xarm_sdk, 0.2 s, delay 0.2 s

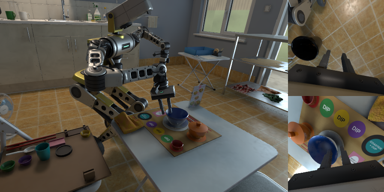R 462 -263 593, 30 -6 -95, -95 -14 -29, 26. L 265 399 597, 0 0 -100, 0 100 0, 36. Base. Camera 605 -1009 1012, -31 86 -41, 93 35 4
right.set_servo_cartesian([461.8, -263.0, 592.7, -163.0, -5.6, -83.5])
right.set_gripper_position(202)
left.set_servo_cartesian([265.0, 399.4, 597.3, -180.0, 0.1, 179.9])
left.set_gripper_position(278)
base.move(0.0, 0.0, 0.0)

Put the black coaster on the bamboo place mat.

right.set_servo_cartesian([432.8, -278.0, 616.6, -164.0, -5.3, -88.7])
right.set_gripper_position(287)
left.set_servo_cartesian([265.0, 399.4, 597.4, -180.0, 0.1, 179.9])
base.move(-0.1, 0.0, 0.0)
